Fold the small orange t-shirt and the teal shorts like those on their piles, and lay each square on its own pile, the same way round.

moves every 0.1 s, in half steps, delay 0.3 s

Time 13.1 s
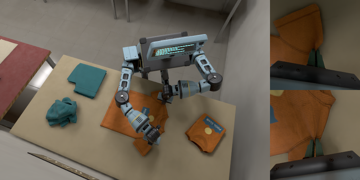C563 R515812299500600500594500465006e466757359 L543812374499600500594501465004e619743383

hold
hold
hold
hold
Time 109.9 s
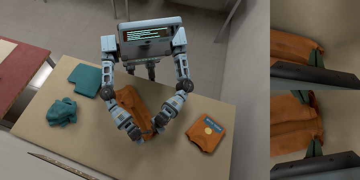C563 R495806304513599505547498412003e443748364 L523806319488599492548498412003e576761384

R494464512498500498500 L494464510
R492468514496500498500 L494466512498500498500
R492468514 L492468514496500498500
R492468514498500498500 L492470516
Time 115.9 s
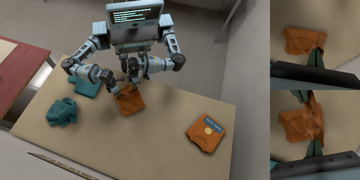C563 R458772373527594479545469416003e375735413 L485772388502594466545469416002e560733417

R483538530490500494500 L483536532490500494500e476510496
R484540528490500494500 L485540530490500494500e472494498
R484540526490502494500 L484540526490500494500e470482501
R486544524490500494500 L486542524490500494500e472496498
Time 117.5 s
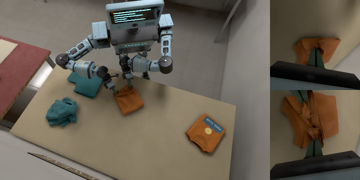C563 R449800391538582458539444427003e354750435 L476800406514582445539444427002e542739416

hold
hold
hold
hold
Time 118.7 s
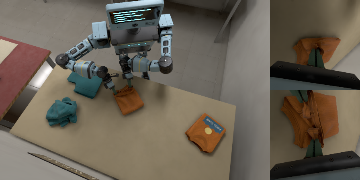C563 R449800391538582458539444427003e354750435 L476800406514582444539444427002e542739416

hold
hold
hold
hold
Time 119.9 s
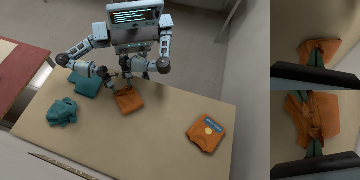C563 R447803394540579453537439430003e352751439 L475803408516579440538439430002e538741417

R498504502498500498500
R500502500
hold
hold
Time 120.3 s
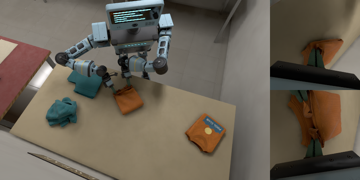C563 R446806396542576450536436432003e350753443 L474806411518576437536435432002e533743417

hold
hold
hold
hold
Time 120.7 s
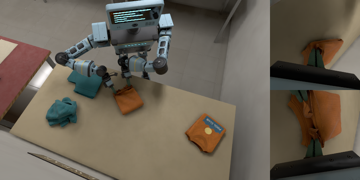C563 R446806396542576450535435432003e350753443 L474806411518576437536436432002e533743417

hold
hold
R498498500500500500510 L498498500500500500510
R498496502500500502521 L498498502500500500522
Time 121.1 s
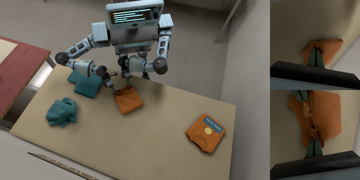C563 R446806396542576450536436432003e350753443 L474806411518576437536436432002e533743417

L498496502
R500496500 L498496502
hold
hold
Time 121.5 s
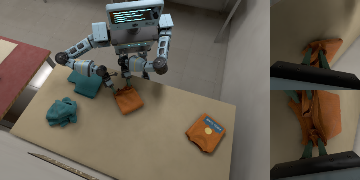C563 R446806396542576450536436432024e350753443 L474806411518576437536436432024e533743417

hold
hold
hold
hold
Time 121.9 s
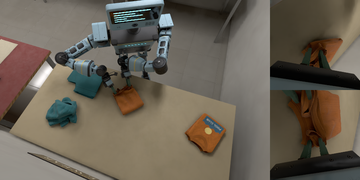C563 R446806396542576450536436432024e350752443 L474806411518576437536436432024e533743417

hold
hold
R498498506506500502500 L498498506506500504500e508492498
R494494512514500506500 L494494510512500508500
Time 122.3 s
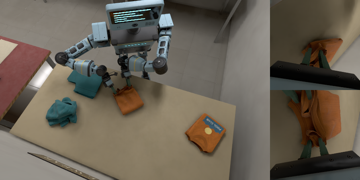C563 R446806396542576450536436432024e350752443 L474806411518576437536436432024e533743417

R492488518520500512500 L492488516518500512500
R490482522526498514500 L490484520526500514500
R488476526528498514500e508476482 L490478522528500516500
R488472524528500516500e510476476 L488472524528500516497
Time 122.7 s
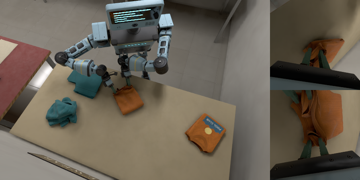C563 R445805398539581456538442428024e350751443 L473805413515580442538441429024e534742417

R492468516528500516500e517478468 L490466518528500516500
R498464508528500516496e523476460 L496464506528500516500
R502462500526500514500e531482457 L502464496524500514500
R504464494522500512500e529486461 L504466494522500512500
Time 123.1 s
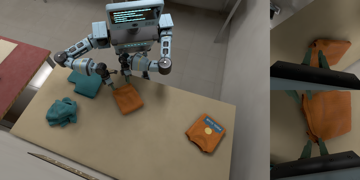C563 R443800402531591471543460419024e352747438 L471800417506591458543460419022e541743416

R504472494516500508500 L504472492516500508500
R504482496510500506500 L504482494510500506500
R502492496506500504500 L502490496
hold
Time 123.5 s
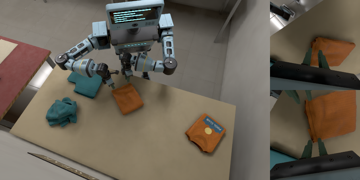C563 R443791402521597491546482413020e357743430 L471791417495597478547483413021e549743416

R500500500
hold
hold
R510502484502500500503 L508504484502500500500
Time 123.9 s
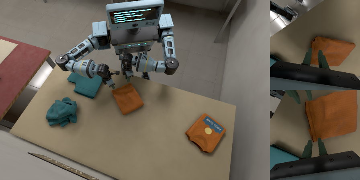C563 R443790402519598495547487412020e360742427 L471789416494598481547486413021e551743416

R519506466504500502507 L517506466506500502506
R531510445506500504500 L529510445508500504500
R539512431508500504505 L537512431510500506505
R541512427510500504500 L539512425510500506500
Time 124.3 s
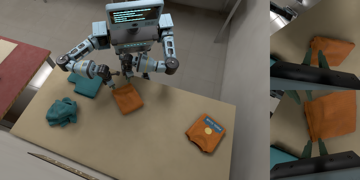C563 R445790399518598496547487412027e361742426 L472790414494598482547487413023e552744416

R541512427510500506505e569502451 L539512425510500506505
R541514427508500506500e571498455 L539514427510500506500
R543512427508500506505e573498459 L539514425510500504505
R543512427508500504500 L539512425508500504500
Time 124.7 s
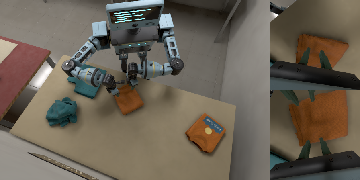C563 R452792387516599502547494412032e372744415 L479792401490599488547494412033e560747418

R541512427508500504504 L537512427508500506504
R537512433508500504500 L535510431508500506500e500500500
R533510441506500504500 L531510439508500504500e492496498
R525508456504500504500 L523506456506500502500
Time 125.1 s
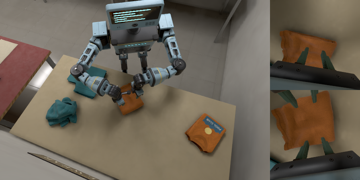C563 R462795368511599510547504412046e389744406 L489795382486599497547504412047e565749419

R517506470502500502500 L514506472502500502500
R508502484 L506502486500500502500
R500500494500500500500 L502500496
L500500500
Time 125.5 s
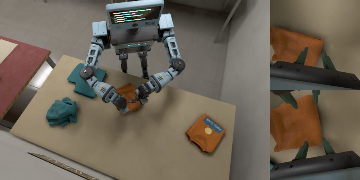C563 R468797357508599515547509412046e406744401 L495797371484599503547510412047e563749418

hold
R500502500
R500508500 L500508500
R498518498 L500518498
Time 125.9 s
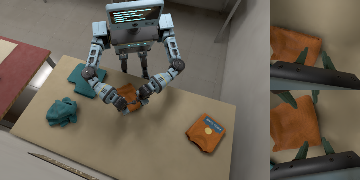C563 R469797355508598515547510412046e409744400 L495798369483599503546510412047e563749418

R496530496500502502500 L500530498
R496538496 L500536498
R498540500 L502540500
R498538502 L500540500
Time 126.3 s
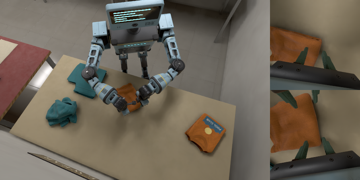C563 R468800355508599515547510412046e409745400 L495800369483599503547510412047e563750418

R498528502 L500530500
R500518502 L500518500
hold
L500502500
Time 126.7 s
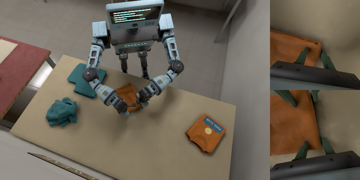C563 R468809355507599515546510412046e409749400 L495809369483599503547510412047e562755419

hold
hold
R500502500 L500502500
R500504500 L500504500
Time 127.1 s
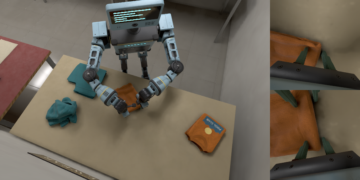C563 R468810355507599515546510412046e409750401 L495810369483599503546510412047e562756419

R500506500 L500506500
R500508500
L498504500
R500504500 L498506500
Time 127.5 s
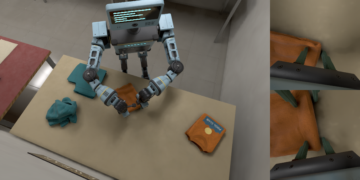C563 R468811355507599515546510412046e409750401 L496811369483599503547510412047e562756419

R500504500
R500506502
R500506502500500500492 L498506500500498500492
R500506500
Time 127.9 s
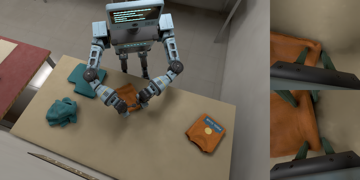C563 R468811355507599515546510412046e409751401 L495811369483599503546510412047e562756420

hold
L502506496500500500497
R502508498 L500508496
hold
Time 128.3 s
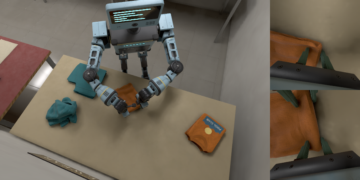C563 R468811356507599515546511412039e409751401 L495811370483598503547511412039e562756419

R502508498500500498490 L502508496498500498492
hold
hold
hold
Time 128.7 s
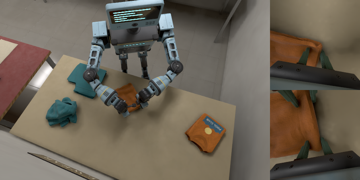C563 R468811356507599516546511412039e410751401 L495811370483598503547511412031e562757420

R502508496498500500490 L502508496500500500490
hold
R500508496500500498497 L502510498
L502510498498500498500
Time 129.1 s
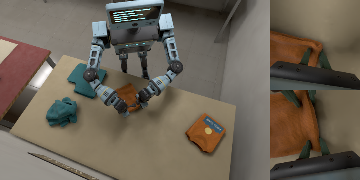C563 R468811356507598516546511412023e410751401 L495811370483598503547511412024e562756419

R500508498498500500491 L502510498498500498490
L502510498500500498490
L502512500500500500496
L502510500
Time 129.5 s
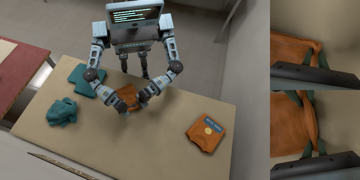C563 R468811356507598516547511412014e410751401 L495811369483598502547510412016e562756419

R500508498500500500497 L502510500500500498496
R500508498500500500497 L500510500502500498500
R500508498500500498494 L500510500502500500494
R500508498500500498494 L502510500500500500494
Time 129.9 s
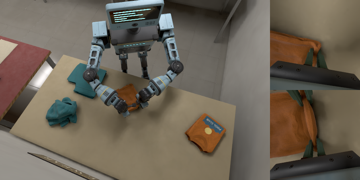C563 R468811356507599515547510412013e409751401 L495811369483598502547510412012e562756420

R500510498500500500495 L502510500
R500510498500500500495
hold
R498508498
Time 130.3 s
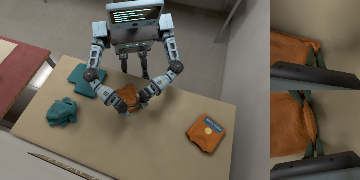C563 R468811356508599515547510412008e409751401 L495810369482598502547510412009e562756419

hold
L502510500
hold
hold
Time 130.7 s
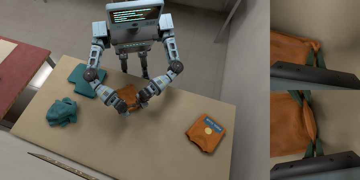C563 R468811356507599516547510412008e410751401 L495810369483598502547510412009e562756419

hold
hold
hold
hold
